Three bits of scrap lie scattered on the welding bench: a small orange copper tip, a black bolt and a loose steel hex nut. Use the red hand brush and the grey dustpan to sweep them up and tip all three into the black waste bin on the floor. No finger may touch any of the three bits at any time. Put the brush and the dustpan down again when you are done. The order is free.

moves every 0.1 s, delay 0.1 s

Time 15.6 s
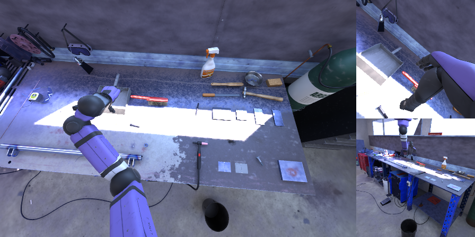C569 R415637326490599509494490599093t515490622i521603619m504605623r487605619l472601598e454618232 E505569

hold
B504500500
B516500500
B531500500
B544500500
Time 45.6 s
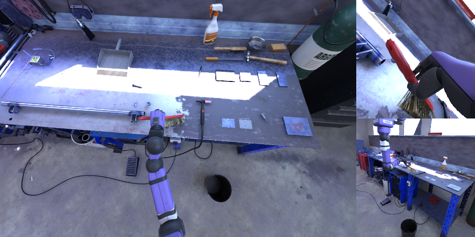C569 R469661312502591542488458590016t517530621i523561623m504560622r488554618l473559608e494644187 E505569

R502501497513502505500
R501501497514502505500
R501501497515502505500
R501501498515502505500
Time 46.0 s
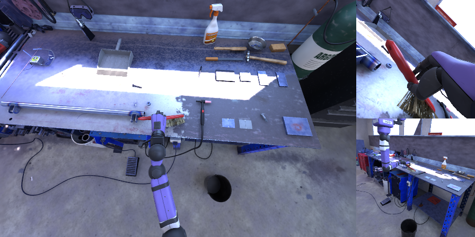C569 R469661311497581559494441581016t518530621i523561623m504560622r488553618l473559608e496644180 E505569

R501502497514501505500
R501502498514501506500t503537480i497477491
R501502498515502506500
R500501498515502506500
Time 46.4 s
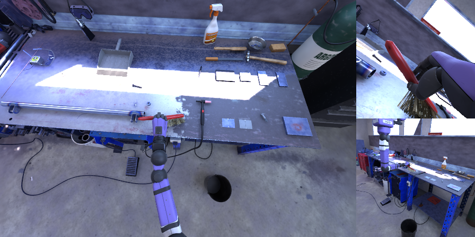C569 R470661311493566575501425566016t518531621i521562623m504560622r488553617l473559608e498644175 E505569

R500502498514501506500
R500502498514501506500
R500502499514501506500
R500502499514501505500
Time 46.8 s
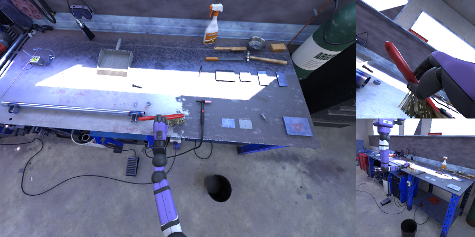C569 R469661310490548587509413549016t517530621i519562622m504560622r488553617l473559608e498644174 E505569

R500501500514501503500t502537480i500478492r500498499
R500500500513500500500
R500500500512499497500
R500499500511499495500
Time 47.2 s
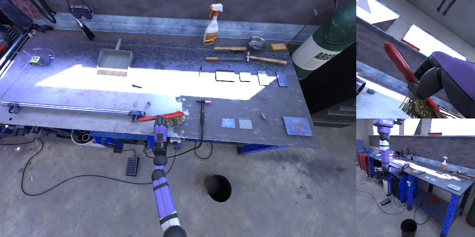C569 R469661310490530595510406531015t516531621i516561622m504560622r488554617l473559608e496644179 E505569

R500499500510499494500
R499499500510499494500
R499499500510499494500
R500499500510500494500t501536480i504477492r501500500
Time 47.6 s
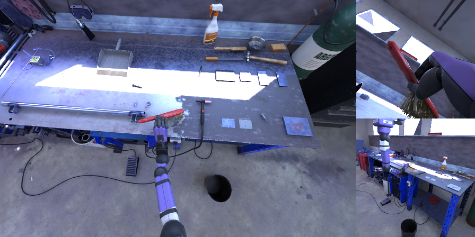C569 R469660309491516598501401516015t517531621i516562622m503560622r488552617l473559608e495644183 E505569

R500498501510499494500
R499499501510499494500t499535481i504476492m501488494r500501501
R500499501508500494500
R499499500506500496500t497535481
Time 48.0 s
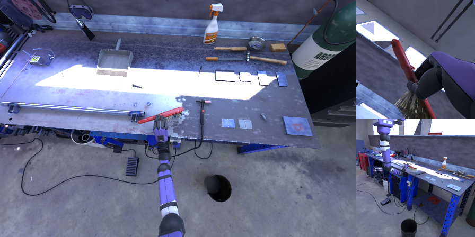C569 R469659309491503600493400502015t519532621i518563622m503560622r489553617l473559608e494644188 E505569

hold
R499499500501499499500
R500500500t496535481r500499500
hold
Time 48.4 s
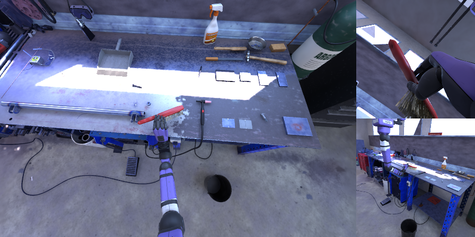C569 R469659309491499600490400498015t519531621i519563623m503560622r488553618l473559608e493644191 E505569

hold
hold
Rt496535482
R499501500501500499500
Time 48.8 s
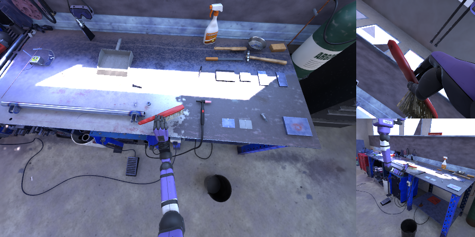C569 R470659309491499600490400498015t518531621i519563623m503560622r488552618l473559608e493644191 E505569

R499503501
R500505501502500499500
R500505501t496536481i501477492
R500505502502500500500
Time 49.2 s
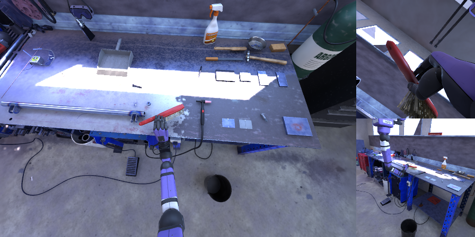C569 R469661309491498600489401497016t516531621i520562623m503560622r488553618l473559608e493643192 E505569

R499506502502499500500
R499506502502499499500i493483494r500495498
R500506501t504538480i492487495r501493497
R499505500501500499500
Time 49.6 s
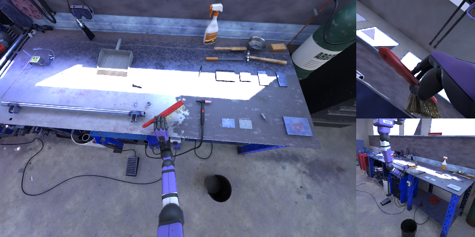C569 R470663310490495599489401494016t509529621i525559622m503561622r487556619l473559608e493643197 E505569

R498505500t506537481i497482494
R499505501501500499500i498479493
R498506500
R499505500e502496514
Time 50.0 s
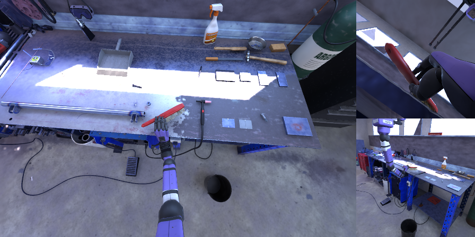C569 R470666310490494599489401493016t512530621i524561623m503561622r488554618l473559608e493642201 E505569

R499503500
Rt505537481i496479492
hold
R499499499
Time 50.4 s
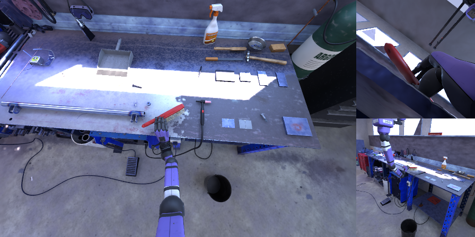C569 R470667310490495599489401493016t513530621i526560622m503560622r488554618l473559608e494641205 E505569

hold
Rt505538480i493479492
hold
hold
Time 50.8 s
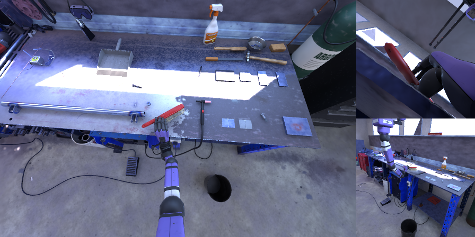C569 R470667310490495599489401494016t513530621i522561623m503560622r488553618l473559608e494641204 E505569

R499500500t506537481m502488495r500498499
R499501500
R499501500501500500500e498500499
R500501499e497501497
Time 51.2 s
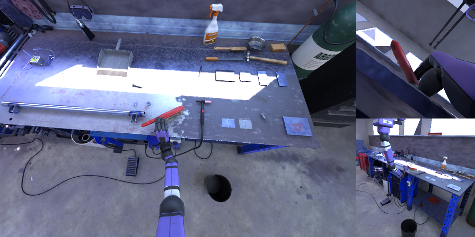C569 R470668310491494599489401493016t515530621i518562622m505559622r488551617l473559608e494641205 E505569

Re498500497
R501500500
R500499501500500500500
hold
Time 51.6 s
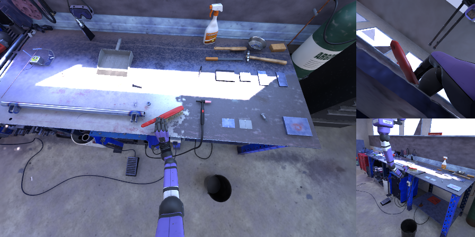C569 R470668310491494599489401493016t515530621i518562622m505560622r488551617l473559608e493641204 E505569

R500500500
R500502500t504537480m500490495r500499500
R500504500e499504499
R500504501e499505498
hold
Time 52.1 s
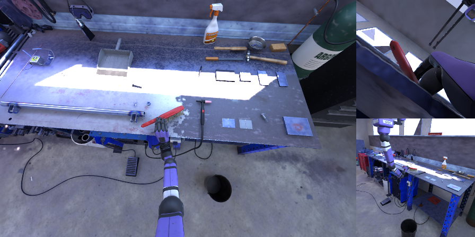C569 R470668310491494599489401493016t515530621i518562622m505560622r488552617l473559608e493641204 E505569

hold
hold
R500500500
hold
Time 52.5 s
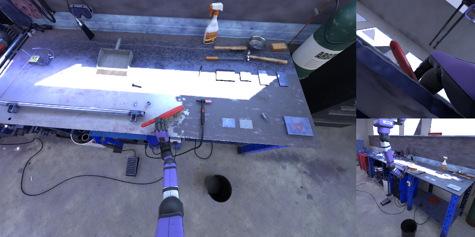C569 R470668310491494599489401493016t515530621i518562622m505560622r488552618l473559608e493641204 E505569

hold
hold
Rt502524491i501486496m500493497r500499500
Rt500504499i500498500m500499500r500499500
Rt500499500i500501500m500501500r500501500l500501500
